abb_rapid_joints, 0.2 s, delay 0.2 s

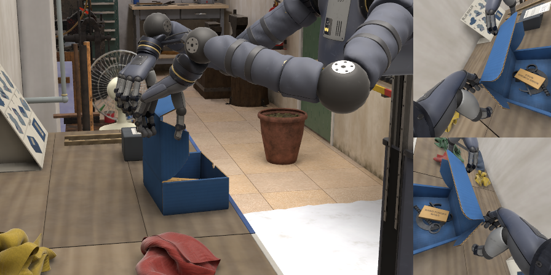R joints 42 33 -34 98 58 -78 -10, 573 -153 1020, 0 0 -100, 68 73 0, 51, tips 15 14 124, 21 80 125, 4 80 125, -13 81 122, -27 82 109. L joints 56 40 -59 102 60 -65 10, 563 113 1019, 0 0 -100, -73 68 0, 51, tips 15 -14 124, 21 -80 125, 4 -80 125, -12 -81 122, -27 -82 109. Torso joints 798. Base. Camera 817 1547 1372, -23 -94 -24, -97 24 0
T_ROB_R: MoveAbsJ [42.3,33.5,-34.4,97.8,58.2,-77.6,-10.1], vmax, fine, tool0;
T_ROB_R: g_MoveTo 50.7;
T_ROB_R: Set_thumb [15.3,14.3,124.1];
T_ROB_R: Set_index [21.1,80.0,125.5];
T_ROB_R: Set_middle [4.2,80.0,125.0];
T_ROB_R: Set_ring [-12.7,80.7,121.6];
T_ROB_R: Set_little [-27.2,82.5,109.0];
T_ROB_L: MoveAbsJ [55.8,40.1,-58.7,101.7,60.2,-65.2,9.7], vmax, fine, tool0;
T_ROB_L: g_MoveTo 50.8;
T_ROB_L: Set_thumb [15.2,-14.1,124.4];
T_ROB_L: Set_index [20.7,-79.8,125.1];
T_ROB_L: Set_middle [3.9,-79.9,125.1];
T_ROB_L: Set_ring [-12.5,-80.6,121.6];
T_ROB_L: Set_little [-27.4,-82.5,109.3];
Set_torso [798.0];
Set_base [0.0,0.0,0.0];

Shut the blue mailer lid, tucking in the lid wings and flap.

T_ROB_R: MoveAbsJ [42.4,32.6,-35.1,98.3,57.1,-77.7,-8.9], vmax, fine, tool0;
T_ROB_R: g_MoveTo 51.3;
T_ROB_R: Set_thumb [15.5,13.9,124.2];
T_ROB_R: Set_index [21.0,80.2,125.5];
T_ROB_R: Set_middle [4.2,80.3,125.0];
T_ROB_R: Set_ring [-12.7,80.6,121.6];
T_ROB_R: Set_little [-27.1,82.8,108.9];
T_ROB_L: MoveAbsJ [56.0,38.8,-59.1,101.5,59.2,-65.6,10.7], vmax, fine, tool0;
T_ROB_L: g_MoveTo 50.9;
T_ROB_L: Set_thumb [15.4,-13.7,124.4];
T_ROB_L: Set_index [20.7,-80.0,125.1];
T_ROB_L: Set_middle [3.8,-79.9,125.1];
T_ROB_L: Set_ring [-12.2,-80.0,121.6];
T_ROB_L: Set_little [-28.0,-82.6,109.5];
